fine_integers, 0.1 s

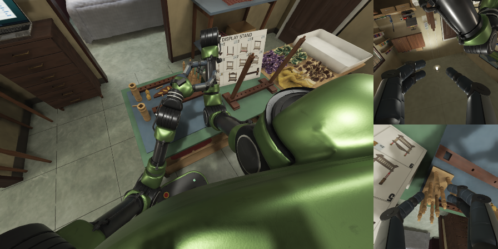R 658 -414 157, 18 10 -98, -51 86 0, 45, tips 0 -31 145, 12 30 147, -12 30 147. L 422 -278 362, 10 -97 23, 95 17 27, 39, tips 0 29 145, 12 -28 146, -12 -27 146. Base. Head -26 61. Camera 93 -30 673, 43 -21 -88, -43 -90 0
65781,-41360,15715,-7744,28370,778,4470,0,-3149,14547,1151,3039,14693,-1152,3023,14684,42244,-27807,36191,10766,9067,-9972,3943,0,2896,14510,1151,-2783,14640,-1152,-2732,14619,0,0,0,-4489,10668

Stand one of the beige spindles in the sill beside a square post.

65903,-41190,14944,-7676,28390,780,3498,0,-2649,14547,1151,2439,14693,-1151,2523,14684,42237,-27805,36195,10763,9067,-9974,3973,0,2931,14502,1151,-2752,14632,-1152,-2744,14612,-2,5,-2,-4472,10668
